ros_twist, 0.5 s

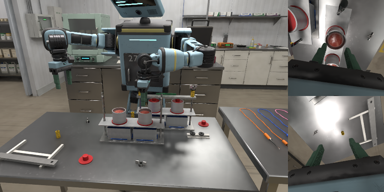R 479 -341 306, 0 0 -100, 98 -18 0, 71. L 437 64 222, 0 0 -100, 100 0 0, 50. Base. Camera 1315 216 587, -92 -16 -35, -17 99 0

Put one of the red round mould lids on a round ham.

right_twist: {linear: {x: 0.000, y: 0.000, z: 0.000}, angular: {x: 0.00, y: 0.00, z: 0.00}}
right_gripper: {position: 0.071}
left_twist: {linear: {x: 0.000, y: 0.000, z: 0.000}, angular: {x: 0.00, y: 0.00, z: 0.00}}
left_gripper: {position: 0.050}
cmd_vel: {linear: {x: 0.043, y: -0.159}, angular: {z: 0.357}}
